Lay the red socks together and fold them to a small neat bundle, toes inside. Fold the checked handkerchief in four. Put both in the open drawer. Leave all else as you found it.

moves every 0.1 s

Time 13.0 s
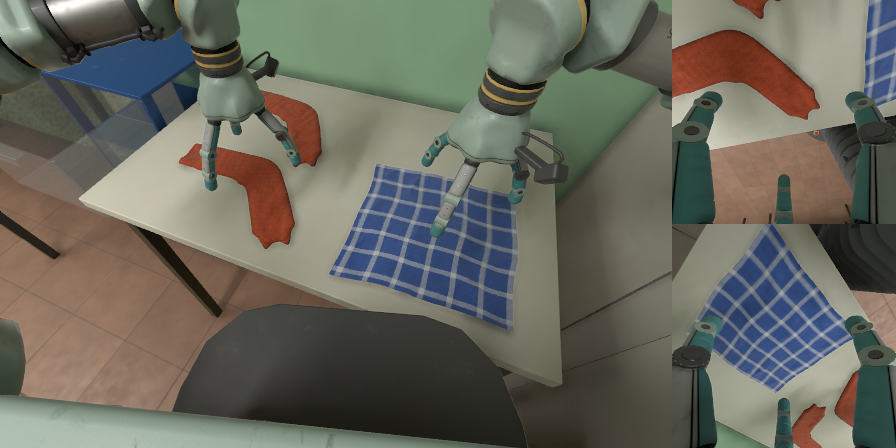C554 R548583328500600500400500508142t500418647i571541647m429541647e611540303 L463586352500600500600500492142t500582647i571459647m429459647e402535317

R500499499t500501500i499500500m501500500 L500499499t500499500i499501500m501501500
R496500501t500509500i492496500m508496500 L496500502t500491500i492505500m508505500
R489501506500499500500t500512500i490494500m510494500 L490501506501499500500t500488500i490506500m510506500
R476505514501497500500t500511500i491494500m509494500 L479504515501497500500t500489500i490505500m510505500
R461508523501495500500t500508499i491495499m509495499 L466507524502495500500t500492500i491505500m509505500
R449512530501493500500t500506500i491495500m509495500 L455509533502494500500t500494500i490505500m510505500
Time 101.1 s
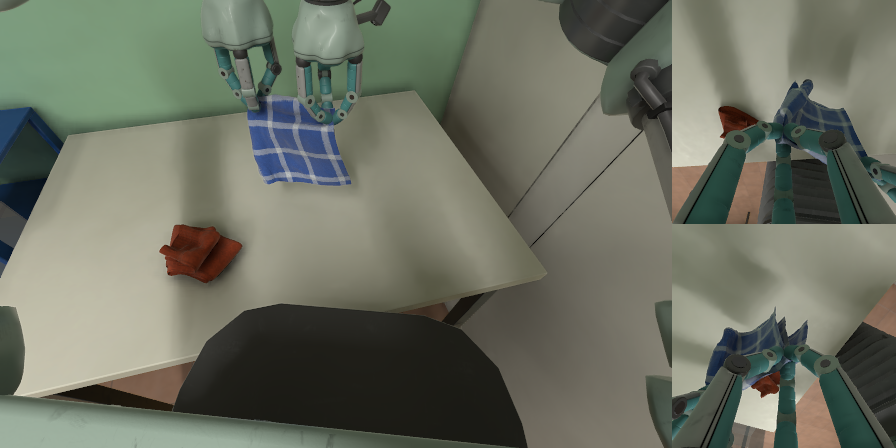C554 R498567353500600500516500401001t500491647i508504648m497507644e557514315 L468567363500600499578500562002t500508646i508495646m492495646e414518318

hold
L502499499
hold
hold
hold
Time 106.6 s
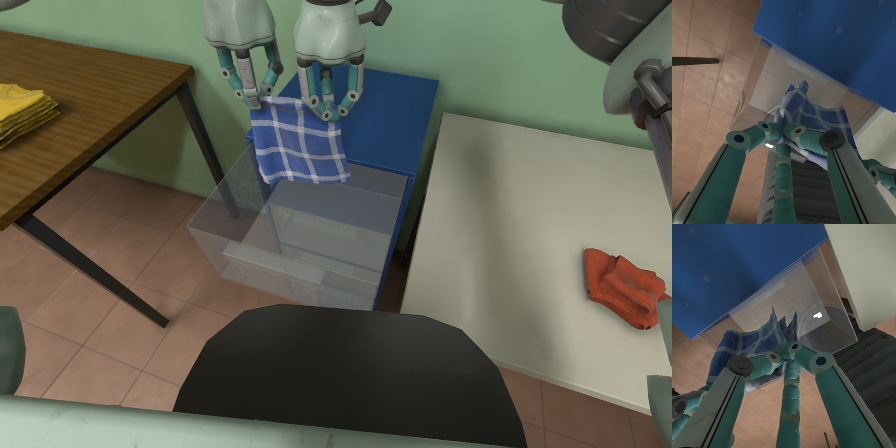C554 R499567353500600500516500401000t500496645i508493645m507508639e561514314 L469567362500600499578500562002t500508646i507495646m492495646e418518318

Ri463489469m517479481 B504521506
Rt500524482 B502509503
hold
hold
hold
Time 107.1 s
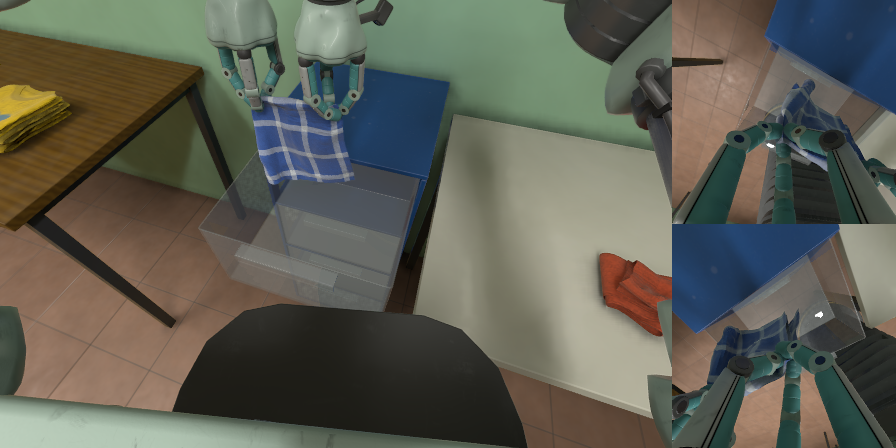C554 R498566353499600500516501401001t500497645i509492645m508508639e558514315 L469567362499600500578500562002t500508646i507495646m492495646e415518319

hold
hold
hold
hold
hold
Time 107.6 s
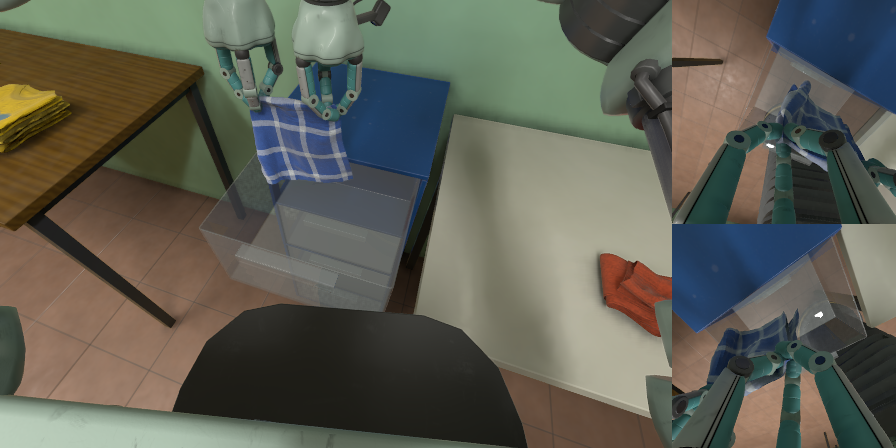C554 R498567353500600500516500401001t500497645i509492645m508508639e558514315 L469567363500600500578500562002t500508646i507495646m492495646e415518318

L502498498
hold
hold
hold
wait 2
R501500498 L500500499
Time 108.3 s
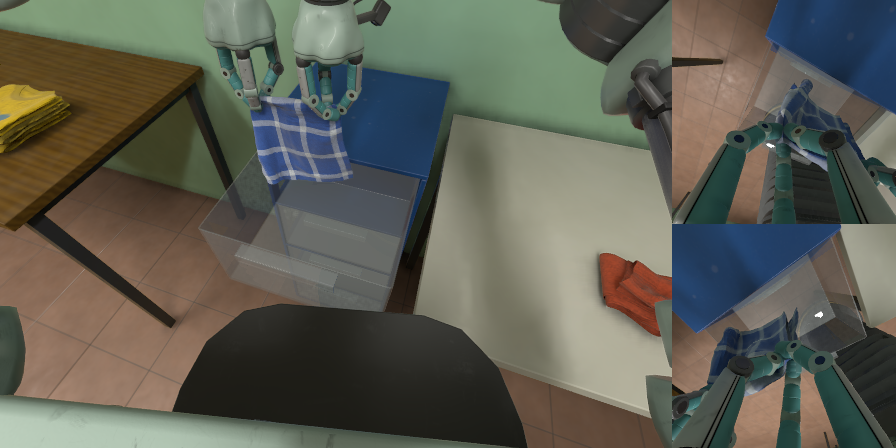C554 R498567353500600500516500401002t500497645i509492645m508507639e557514315 L469567362500600500578500562002t500508646i507495646m492495646e415518318

R502506499502500499500 L501507500502500499500
R503516500505500498500 L502516501505500498500
R506533501510500496500 L504533502510500497500
R508548502515500495500 L506548503515500496500
R509560504518500494500 L507560505518500494500
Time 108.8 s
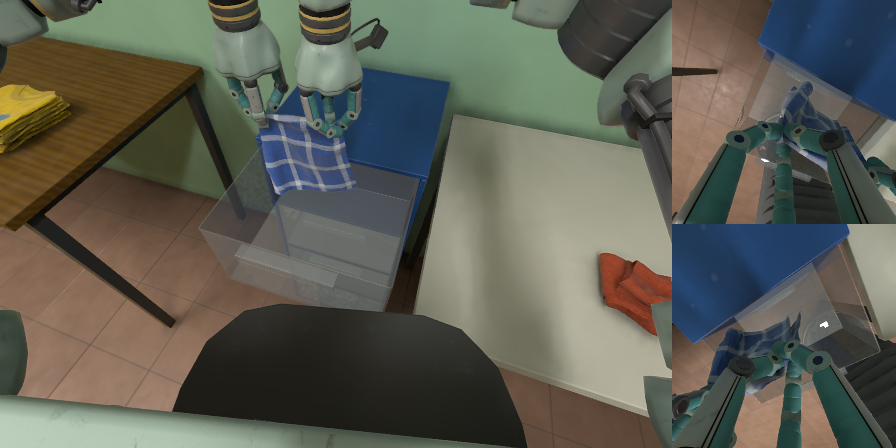C554 R499575354503600509516508402002t500498644i508489644m510508638e560518316 L470575363502600508578493562002t500508646i507495646m492495645e411524319

R510564506520500494500 L508564508520500493500
R509564509520500494500 L507563511521500493500
R508562512520500494500 L507561514521500493500
R508560514520500493500i464496472 L506560515521500493500
R507558514519500493500 L506559515519500493500m531518473
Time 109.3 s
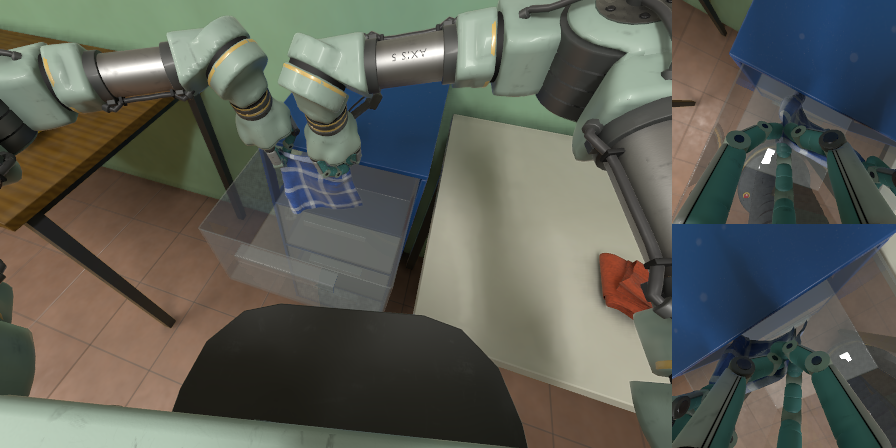C554 R502602360512592537517535408003t500499644i507488643m511508638e562530320 L474602370512592537577468556002t500508646i507495646m492495645e403544319

R506555510516500495500 L504555511516500494500
R503550503510500497500t500523483i463495471m513479483 L501550504
R500542492501500500500t500524483i461494470m514478483 L497541493502500500500
R496535482493500502500 L493534483494500503500
R493529473486500505500 L490528474486500505500
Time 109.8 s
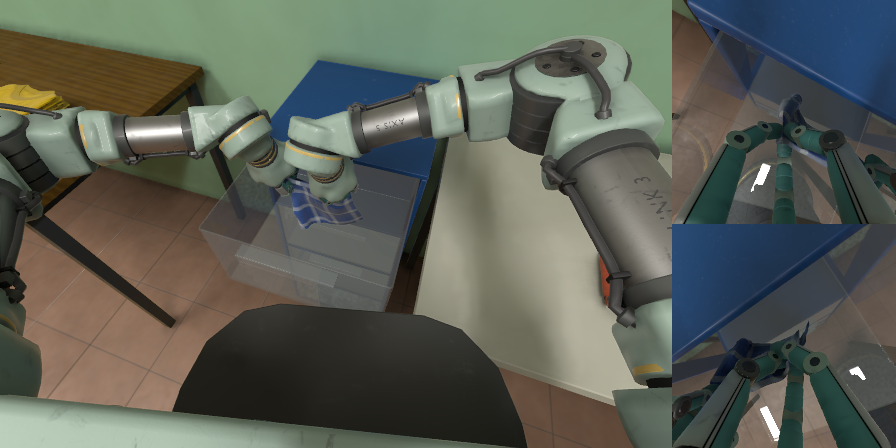C554 R502620360514589543518541410006t500502644i506487644m513508637e559542322 L474620369514589543576462553001t500508646i507495646m492496645e401559317

R491527467481500506500t500523483i461494470m513477482 L488526468481499507500
R491526465478500507500 L487526466478499508500
R491527465477500508500i461494469m513476482 L487527467477499508500
R491530467477500508500i461494468 L488530468477500508500
R492532468476500509500 L488532470477500508500
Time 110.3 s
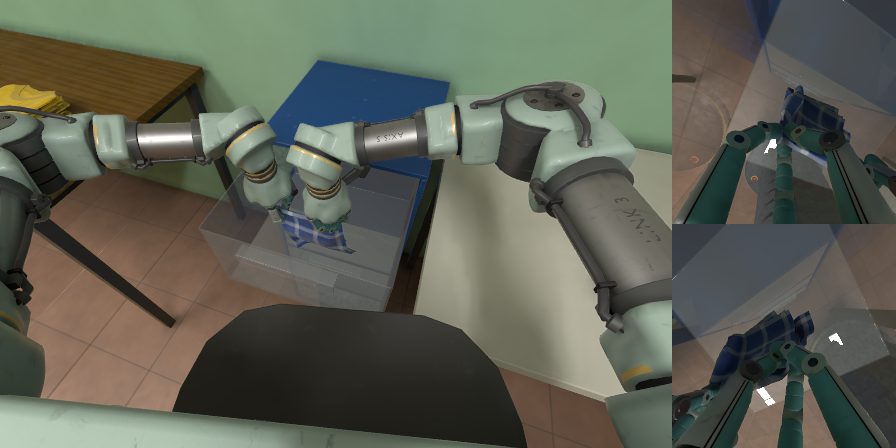C554 R497631346505599516515515402007t500503645i506487645m514508638e560552322 L469632356505599515578486561001t500508646i507495646m492496645e403560318

R492533469476499508500t500523482 L489533471476500509500
R493534470476500508500 L489534472476500509500
R493533470477500508500 L490533472477500509500
R493532472478500508500i462495469 L489532473478500508500
R494528474480500507500m512477481 L490528475481499507500
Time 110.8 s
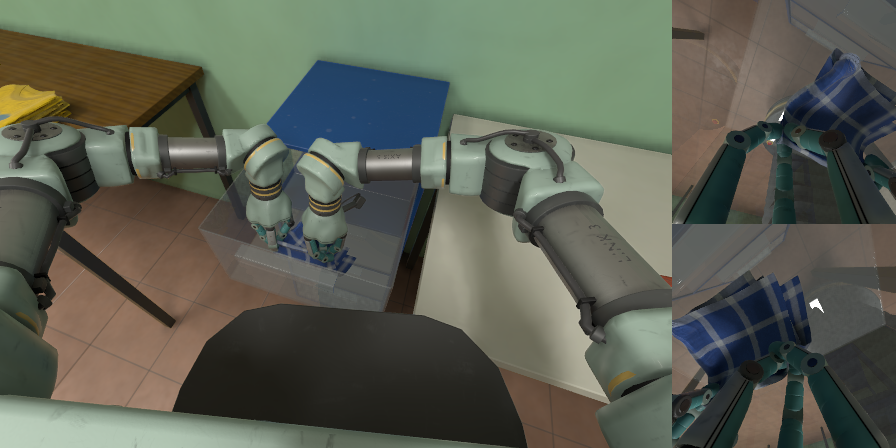C554 R494643335496599488515488402007t500504645i506486644m515508638e561567320 L466644345496599487579512560001t500508646i507495646m492496645e409565321

R494524477483499506500 L491524478483499506500
R496518481487500505500t500522481 L493518483487499505500
R498512486491500503500 L494512488491500504500
R500507491495500502500t500522482
Rm512477482
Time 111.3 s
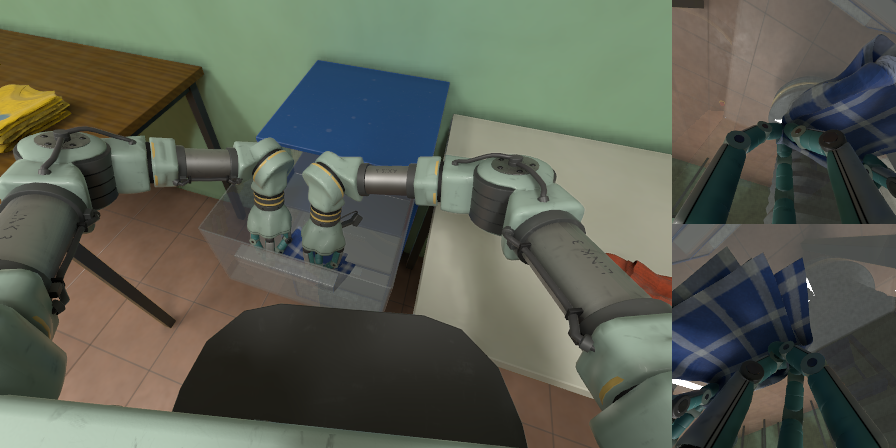C554 R492651329490595471516473405008t500504644i505486644m515508637e560575318 L463651338490595470577526557001t500508646i507495646m492496645e413569322

L498501498
R502499498
L498500499
hold
R502499498499501500500
R502499497499503499500
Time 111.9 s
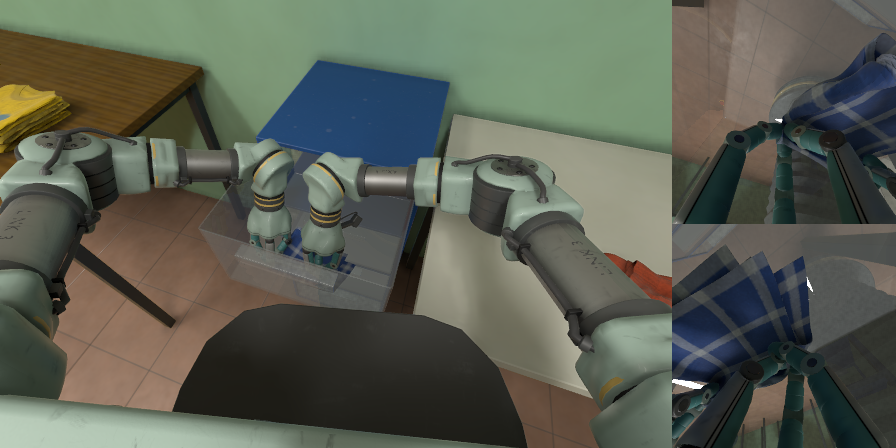C554 R491651328489595470516472405008t500504645i505486644m515508637e560576318 L463651338490595469578527557001t500508646i507495646m492496645e413569322

R501500495500507498500 L498500499
R500501493500511496500 L498500498
R499502490500515494500 L498500497
R499502489500518493500 L498500496
R498502488500520493500 L498501496
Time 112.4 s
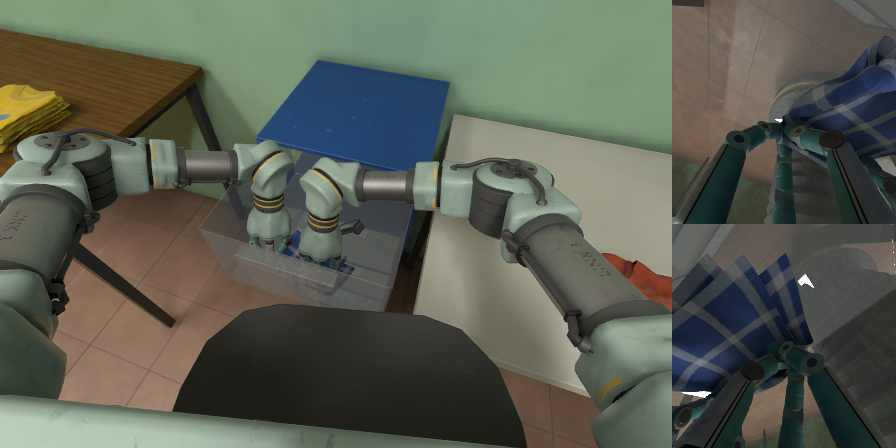C554 R491652326490595472497471404009t500505644i505485643m516508637e560577318 L463652337490595469577527557001t500508646i507495646m492496645e413569322

R498501489500520493500e501509497 L498501496
R498501490500517494500
R499500492500513496500 L499500497
R500500494500508497500i464496471
hold
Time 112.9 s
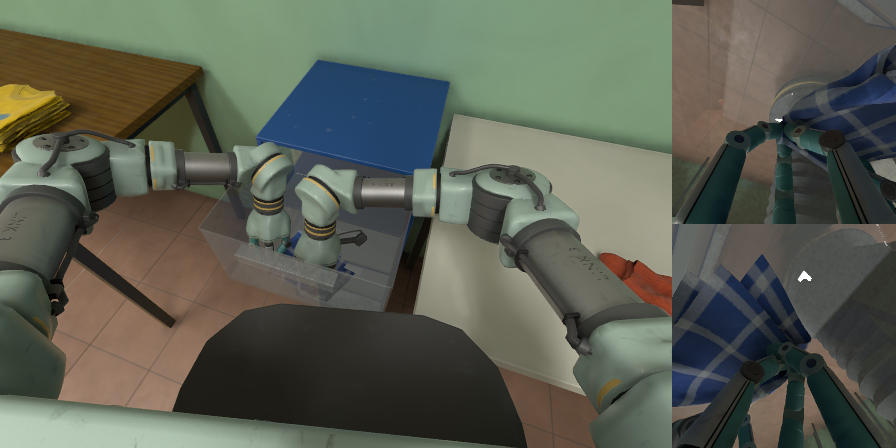C554 R490652323491596474477472407011t500506644i504485643m517508637e560579317 L463652336490595469577527557001t500508646i507495646m492496645e413569321

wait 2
Rt500519484
hold
Rt500518485i466496472m510479484 Lt500474482i468519472m530516474
Rt500500498i481503489m494489500 Lt500487490i481512483m518510485
Rt500462510i517524509m454512517 Lt500513499i507496498m492495499
Rt500419505i558546507m420532512 Lt500529501i527484501m473484502
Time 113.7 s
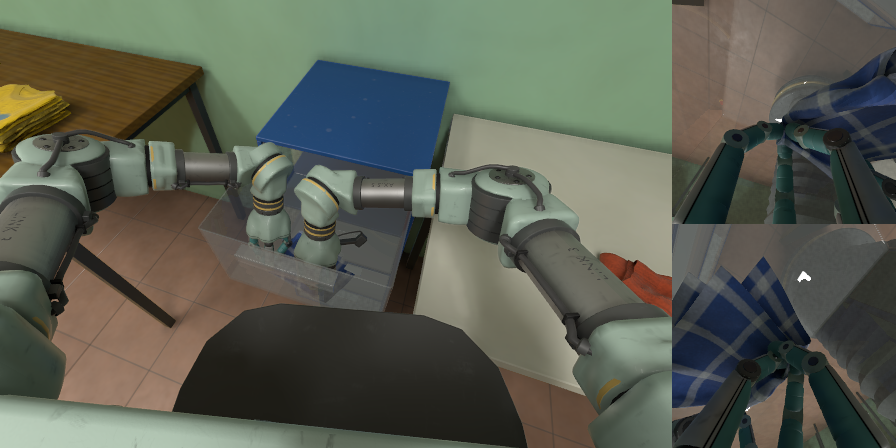C554 R490652323491596474476472407007t500493647i513490647m503511644e560579317 L463652336490595469577527557006t500513644i508496643m491496643e413569321

Rt500416503i566556502m415536507 Lt500530502i532481502m469480503
Rt500445494i549539496m440526494 Lt500525501m475485502
R501503498500500500500t500459489i524519493m466518491 Lt500511500i512493500m489493500
R500505497t500472489i507506497m478516491 Li503498500
Rt500480491m484514491
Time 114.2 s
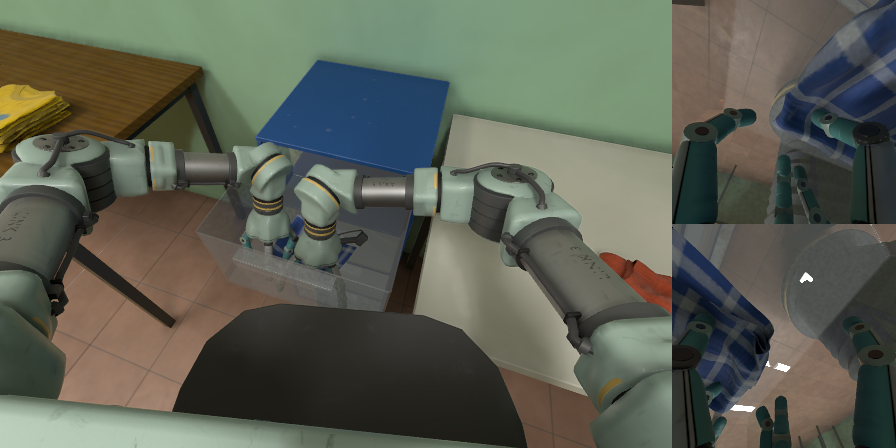C554 R490652324492597476475474407142t500410642i569539647m428537647e560578317 L463652336489595469577527557071t500543647i538478647m463478647e412569321

Rt500491495 L501498499
R500500497t500499499m492510493 L501497499
R500499497t500504502m496509496 L501496500
R500498498t500507504m498508497
Rt500510505m501507499 L501497500
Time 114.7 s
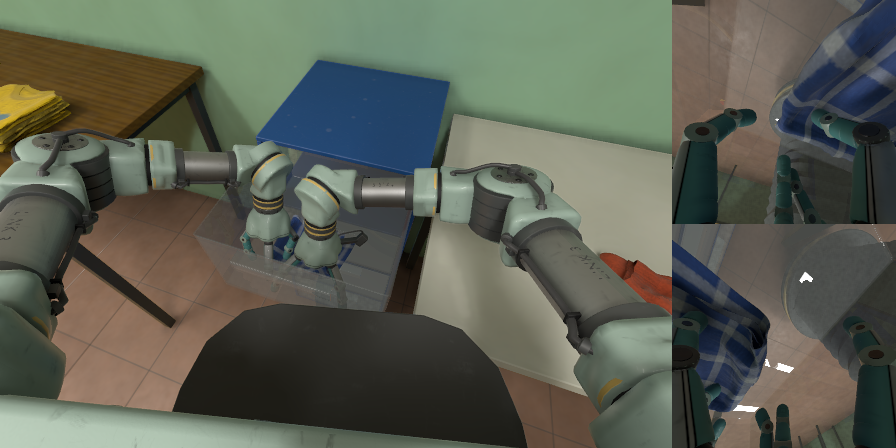C554 R490652324492597475475474407142t500407641i569540647m422543642e560578317 L463652336489595469577527557071t500543647i537478647m463478647e413569321

R500498498t500511505m503505500 L501497500
R500498498t500511505m504503501
R501497498t500511505m505501502 L501496500
R502493499t500509504m506500503 L501493501
R503487501t500508503m506499503 L502488502
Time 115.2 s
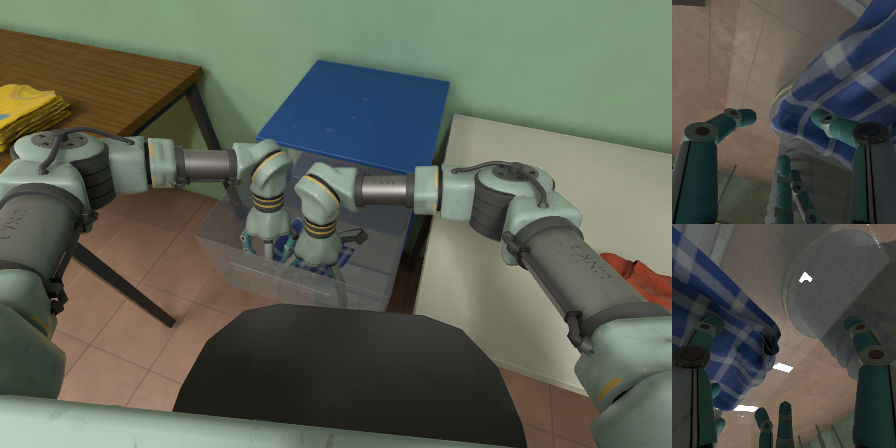C554 R490650324492596475475474407142t500421647i569540647m428545645e561578318 L463650337489595469577527557071t500543647i537478647m463478647e413569322

R505476505m505499502 L504479504
R506465508500498501500t500499500m503497502 L506470506
R508454510503496500500t500496499m501496501 L507459508502500499500
R509447511506492499500 L507451508505500498500
R509439512509489498500 L505443509509499497500
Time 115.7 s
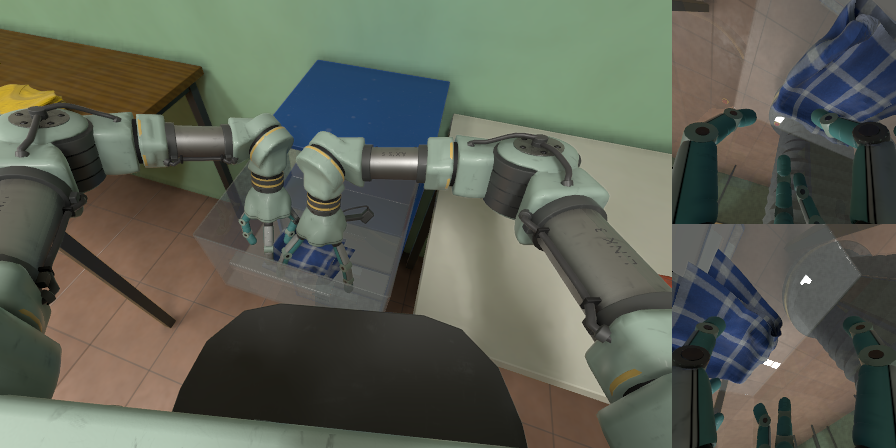C554 R492638327492597477479475405142t500421647i569540647m431541647e563568320 L465639339490595471578526558071t500543647i537478647m463478647e412561323

R509434512511486498500 L504436508512499496500
R509430512513484498500 L504432508514499496500
R511430512513483498500 L504430508515499495500
R514432511513483498500 L502432507515499495500
R520436508511483498500 L498435507514498495500
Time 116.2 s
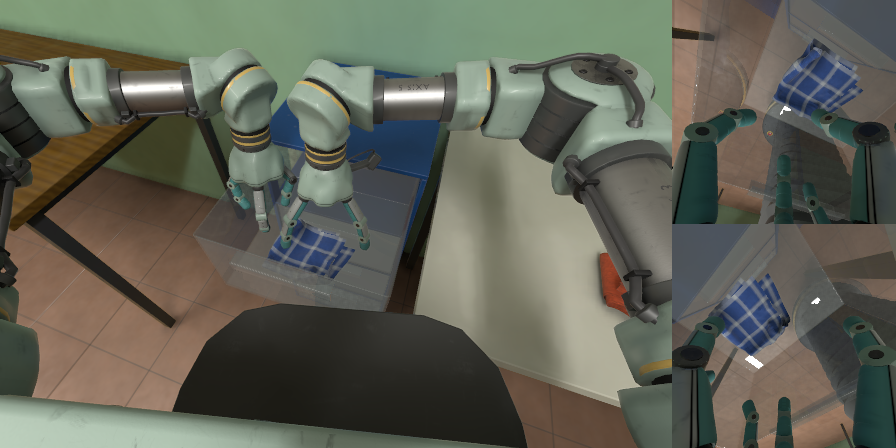C554 R497609333498600494501494400142t500420647i569540647m431540647e566545321 L466611344497600491578508562071t500543647i537478647m463478647e405546320

R532446501509484499500 L488445507511499497500
R544458494505484499500 L478456506508499498500
R556472487503484500500 L466469505
R563483483501483500500 L458478505
R568492480500481500500 L452483505
